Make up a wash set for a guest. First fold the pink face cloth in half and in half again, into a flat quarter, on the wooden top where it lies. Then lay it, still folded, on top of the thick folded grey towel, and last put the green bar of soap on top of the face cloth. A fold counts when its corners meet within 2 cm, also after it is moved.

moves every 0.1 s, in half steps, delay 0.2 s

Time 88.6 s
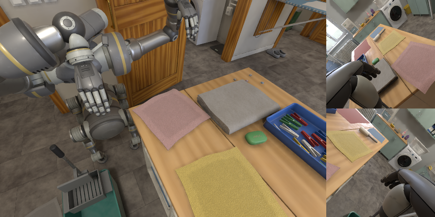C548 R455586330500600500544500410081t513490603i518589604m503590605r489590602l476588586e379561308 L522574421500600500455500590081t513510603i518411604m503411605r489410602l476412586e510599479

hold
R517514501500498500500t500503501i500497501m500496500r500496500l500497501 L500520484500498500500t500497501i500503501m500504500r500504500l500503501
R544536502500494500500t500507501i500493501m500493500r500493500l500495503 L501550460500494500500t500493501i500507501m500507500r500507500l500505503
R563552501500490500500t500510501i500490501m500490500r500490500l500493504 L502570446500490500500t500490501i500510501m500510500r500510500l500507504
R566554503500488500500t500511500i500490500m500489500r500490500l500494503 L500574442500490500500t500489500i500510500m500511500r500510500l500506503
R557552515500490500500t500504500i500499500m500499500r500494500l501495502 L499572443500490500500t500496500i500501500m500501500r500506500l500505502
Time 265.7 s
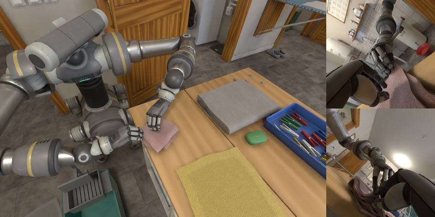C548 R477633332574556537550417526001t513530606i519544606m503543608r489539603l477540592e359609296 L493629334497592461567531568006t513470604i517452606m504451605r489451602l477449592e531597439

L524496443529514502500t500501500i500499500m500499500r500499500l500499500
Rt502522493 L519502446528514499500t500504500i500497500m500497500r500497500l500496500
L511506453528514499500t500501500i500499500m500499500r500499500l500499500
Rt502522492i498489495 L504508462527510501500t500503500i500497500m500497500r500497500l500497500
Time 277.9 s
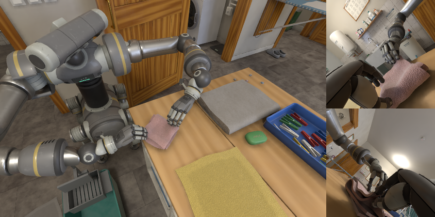C548 R481633332574556537550417525000t513530606i520544606m502543608r489539603l477540592e363610296 L510627343475592468558540571030t513481604i518440605m503438605r490441602l477438592e528599448

R500500500 L451494492490496480500m500510500r500506500l500508500
L449502493486496482500t500496500i500505500m500504500r500506500l500505500
L447508494487496484500t500496500i500505500m500504500r500506500l500505500
L448510492486498486500i500505500m500504500r500506500l500505500
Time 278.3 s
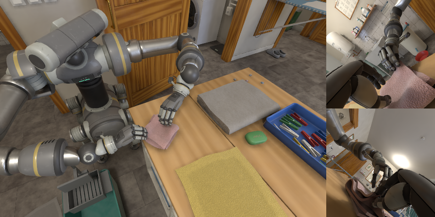C548 R481633332574556537550417525000t513530606i520544606m502543608r489539603l477540592e364610296 L500626340490592462562535570019t513477604i517445605m503446605r490446603l477443592e528599449

L456510491487500490500t500496500i500505500l500505500
L471510492491500493500t500496500i500505500m500505500l500505500
L487508494t500496500i500504500m500504500
Lt500497500i500501500m500501500
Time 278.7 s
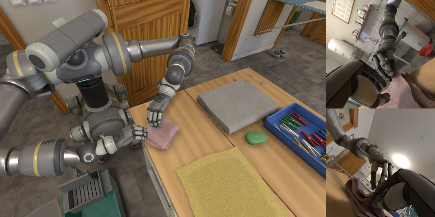C548 R481633332574556537550417525000t513530606i520544606m502543608r489539603l477540592e364610296 L491628338498589454564536568009t513472604i518451606m503450605r490452603l477449592e528599448

Lt500495499i500503499m500501500
Lt499500500i500501500
Lt500499500
Lt500496498i500502499m500501499
L498506499501500498500t500501500i500500499m501500500
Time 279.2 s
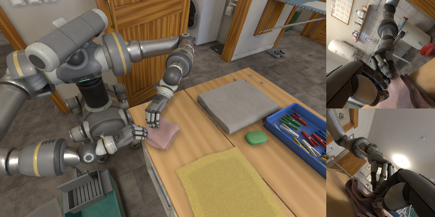C548 R481633332574556537550417525000t513530606i520544606m502543608r489539603l477540592e364610296 L490628338499589454564536568003t513469604i518454605m503453605r490452603l477451592e529599447

R500502500 L497514498502500497500t500500501i500499500m500500501
L497518498m500500501
R500502500 L500518497501500498500
R500502500 L498516499
